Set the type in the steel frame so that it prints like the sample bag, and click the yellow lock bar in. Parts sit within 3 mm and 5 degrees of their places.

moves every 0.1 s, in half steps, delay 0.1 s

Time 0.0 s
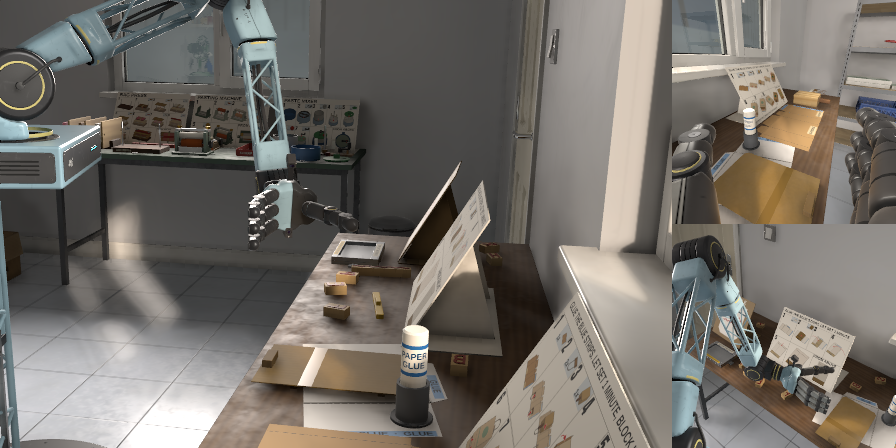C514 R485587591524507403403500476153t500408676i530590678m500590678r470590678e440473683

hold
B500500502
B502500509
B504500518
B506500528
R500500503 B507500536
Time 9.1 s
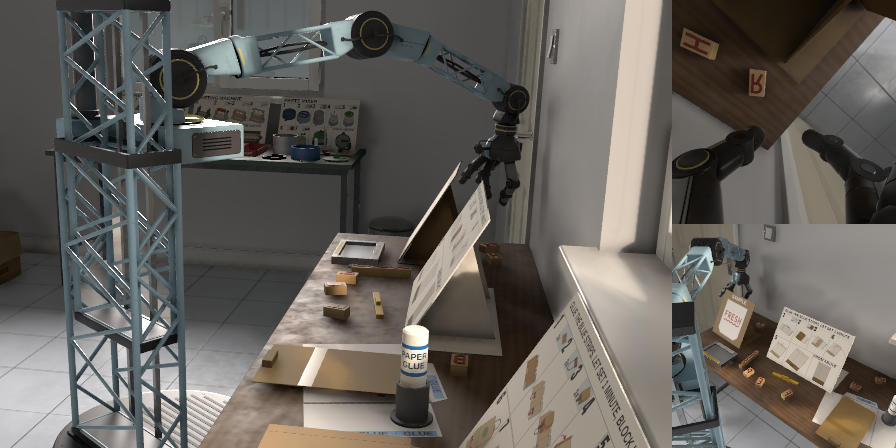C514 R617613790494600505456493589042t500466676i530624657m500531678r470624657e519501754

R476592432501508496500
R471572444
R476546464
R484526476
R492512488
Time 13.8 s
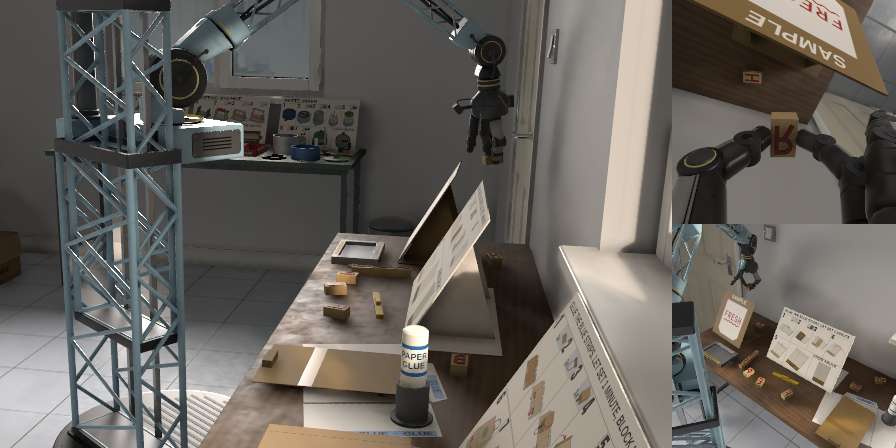C514 R605575765514599509488492599025t500475675i530603673m500522677r470603673e498452743

R374470500497520503500
R367506502498516506500
R366530504499512507500
R371554503499510510500
R378568501500508513500
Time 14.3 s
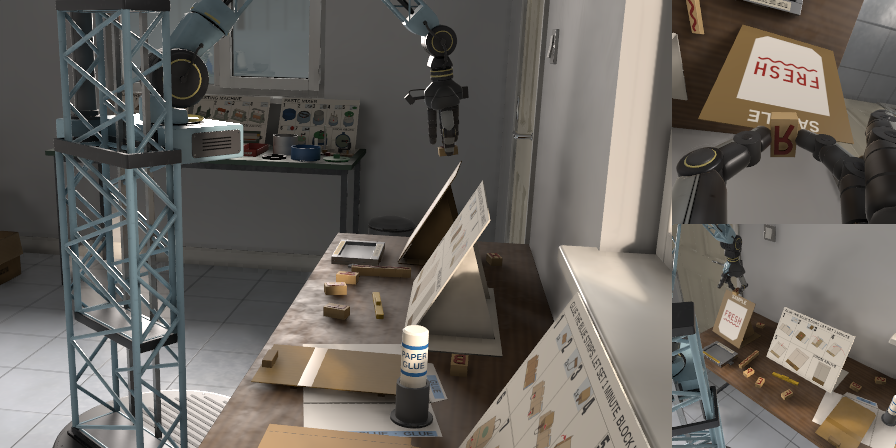C514 R573573764514599507503493600025t500475675i530603673m500522677r470603673e477432745

R386580498500506513500
R392586492499504510500
R397594488501504508500e512512508
R402598485501504508500e525520505
R408602479501504508500e538528498
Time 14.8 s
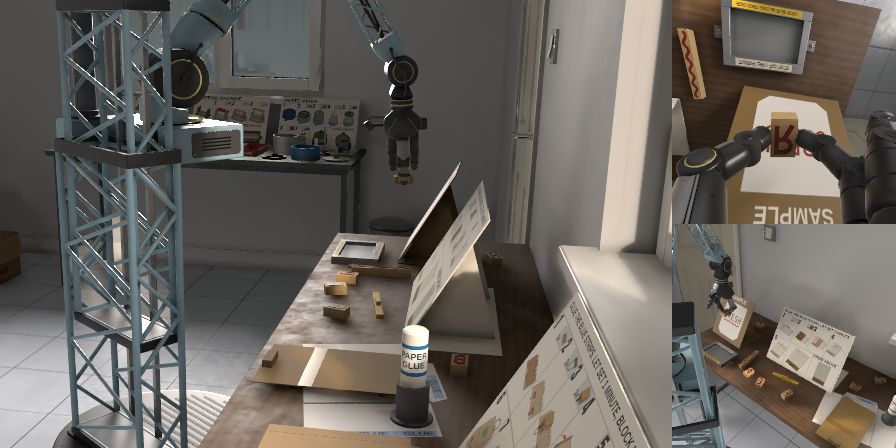C514 R545594763507600507509493599025t500475675i530603673m500522677r470603673e474430746

R413604473501504508500e549534489
R416606465502504507500
R423604461500506506500
R433592456500506503500
R444576458502506501500
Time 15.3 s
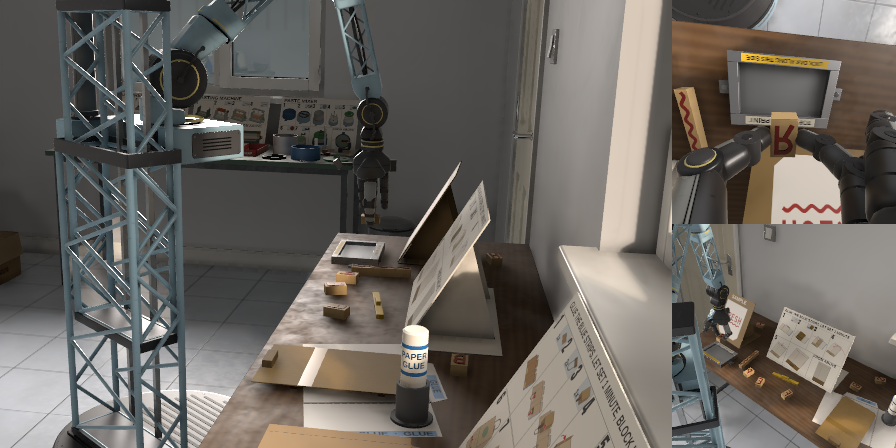C514 R524621755501600506513494599025t500475675i530603673m500522677r470603673e487440743

R459552462
R473528469
R486510483500502500500
R492502494
R498500499
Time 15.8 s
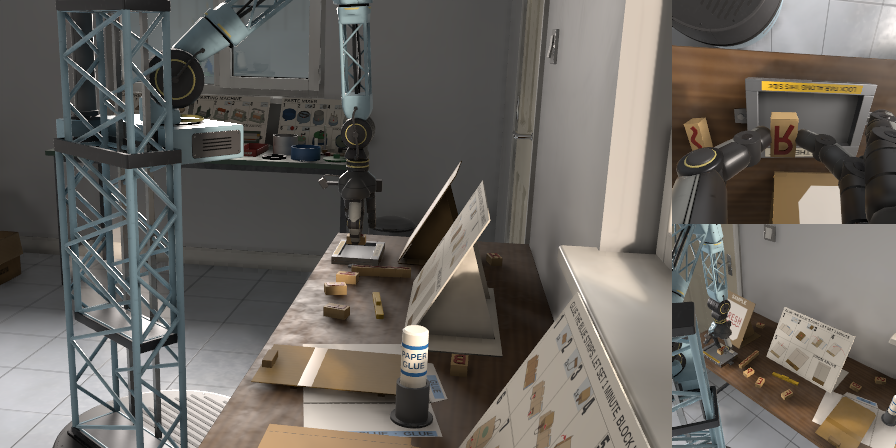C514 R516630748501600507516493598025t500475675i530603673m500522677r470603673e497447733

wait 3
R500500500
R500502500
R500506500498500499500
R500512500
R499518502497500500500
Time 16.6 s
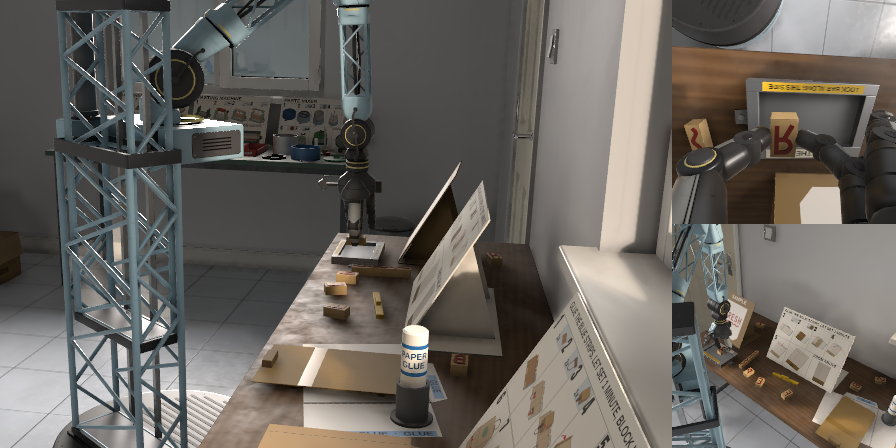C514 R516631747502600506516494598025t500475675i530603673m500522677r470603673e498448733

R500524500
R500528500
R498526499
R498522499
R500516500
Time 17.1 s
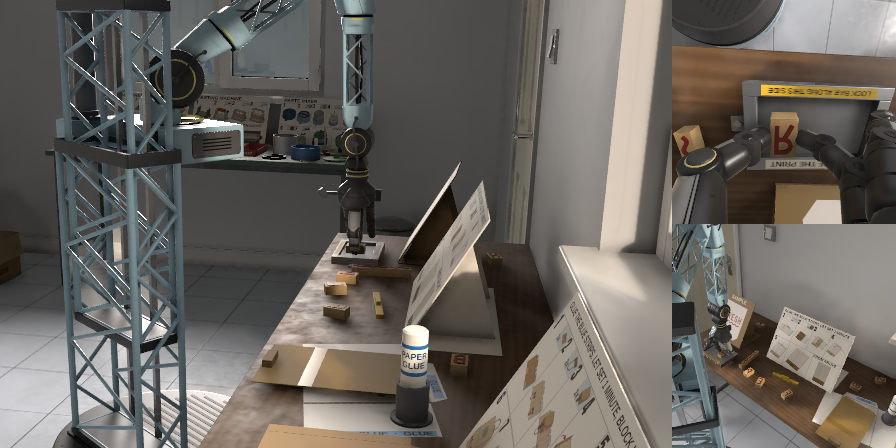C514 R516637747501600505516495598025t500475675i530603673m500522677r470603673e502453735

R500510500
hold
hold
Rt500510497i500504498m500485495r500504498
Rt500503499i500501499m500495499r500501499
Rt500499500i500499500m500500499r500499500
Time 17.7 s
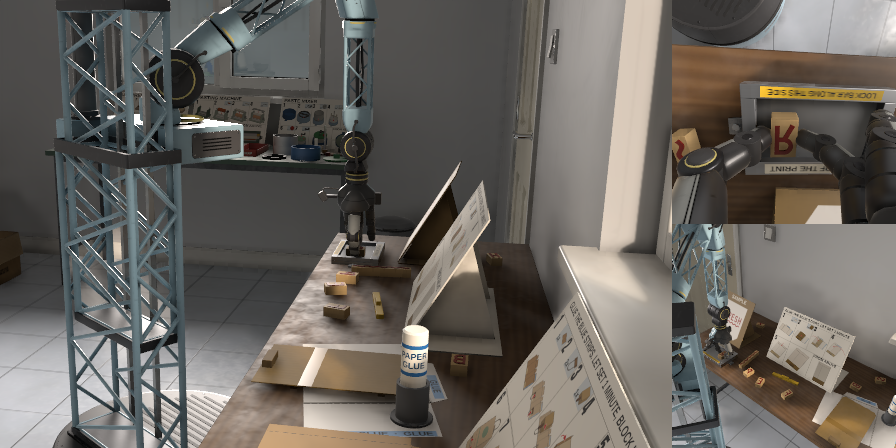C514 R516639748501600505516495599025t500475675i530604673m500523677r470604673e503455735

Rm500500499
Rt500498500i500500501m500500499r500500501
Ri500501500r500501500
Rt500497500i500503498m500499500r500503498
Rt500496501
